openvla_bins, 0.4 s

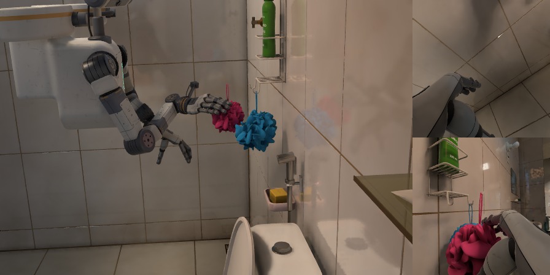R 67 -86 1713, 86 48 -14, 9 -42 -91, 96, tips 14 -18 120, 22 107 124, 4 108 124, -13 104 122, -28 101 104. L -129 92 1945, 4 96 28, -100 5 -3, 96, tips 15 12 123, 21 -106 124, 4 -106 125, -13 -107 122, -28 -104 102. Camera 627, -4 -96 -28

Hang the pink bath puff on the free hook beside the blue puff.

155 125 133 127 128 128 253 129 128 128 128 128 128 128 129 128 128 128 128 128 128 128 128 128 128 128 128 128 255 128 128 128 128 128 128 128 128 128 128 128 128 128 128 128
